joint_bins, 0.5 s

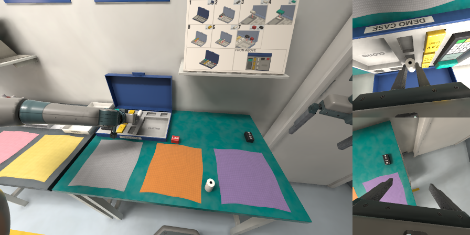R joints 107 78 -86 120 -86 102 -113, 479 -471 209, 15 -7 -99, -42 -91 0, 128. L joints 102 59 -123 123 27 -57 -88, 678 327 64, 76 0 -65, 0 100 0, 28. Torso joints 594. Base. Head 6 40. Camera 139 8 548, 76 8 -65, 11 -99 0

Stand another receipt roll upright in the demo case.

128 128 128 128 128 128 128 255 128 127 128 127 128 128 128 0 128 128 128 128 128 128
